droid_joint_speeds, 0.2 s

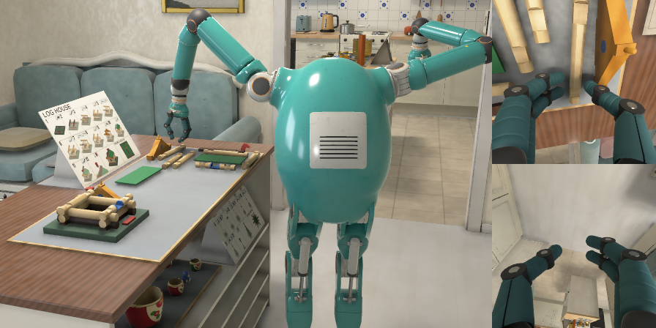R joints 117 111 -75 123 101 -92 -51, 405 -399 285, 27 -12 -95, 1 99 -12, 32, tips 0 -25 145, 12 24 147, -12 24 147. L joints 5 140 -45 111 -39 28 47, 291 592 78, 5 11 -99, 38 92 12, 26, tips 0 22 145, 12 -21 147, -12 -21 147. Torso joints 434. Base. Camera -1935 226 669, 95 4 -30, 4 -100 -1

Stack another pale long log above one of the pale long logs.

[0.00, 0.01, 0.00, 0.00, 0.00, 0.00, 0.00, 0.75, 0.000, 0.000, 0.000, 0.000, 0.000, 0.000, 0.000, 0.000, 0.000, -0.13, -0.03, 0.09, 0.02, -0.06, -0.09, 0.08, 0.80, 0.000, 0.000, 0.000, 0.000, 0.000, 0.000, 0.000, 0.000, 0.000, 0.000, 0.000, 0.000, 0.00]
